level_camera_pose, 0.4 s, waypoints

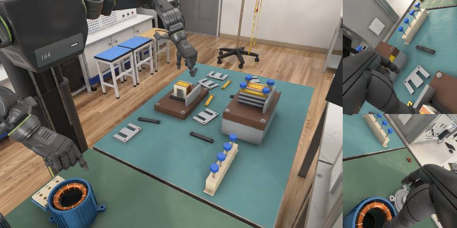R -264 435 406, 0 100 0, 99 0 -17, 60, tips 13 -11 103, 13 88 104, 5 37 62, -8 34 56, -18 33 50. L 41 434 899, 0 100 1, -59 -1 80, 47, tips 12 2 104, 13 -79 106, 5 -36 62, -8 -33 55, -18 -32 50. Base. Camera 617, -2 58 81, 100 3 0
R434609352500600500599500483060t500500500i500500500m500500500r500500500l500500500 L510608475500600501441499580047t500500500i500500500m500500500r500500500l500500500 B500500500

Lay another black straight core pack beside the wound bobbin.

R434608352500600500599500483060i500501500l501500501 L510609475500600500441500580047l500500499 B484570501
